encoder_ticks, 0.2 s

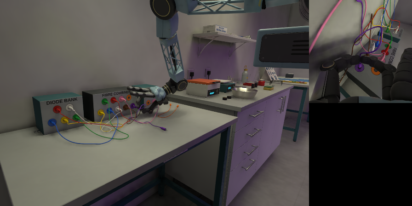R joints -8 80 -37 95 -61 -87 11, 794 -26 50, 48 71 -51, 6 56 83, 0, tips 0 -11 159, 30 122 160, 0 8 161, -30 125 157. Torso joints 709. Camera 68 702 330, 62 -74 -24, -76 -65 2
1954,2954,1623,3134,1353,1058,2173,0,0,-11,159,30,122,160,0,8,161,-30,125,157,709

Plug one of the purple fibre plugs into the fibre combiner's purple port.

1956,2956,1624,3125,1352,1061,2178,0,0,-7,158,30,125,156,0,3,160,-30,125,157,709
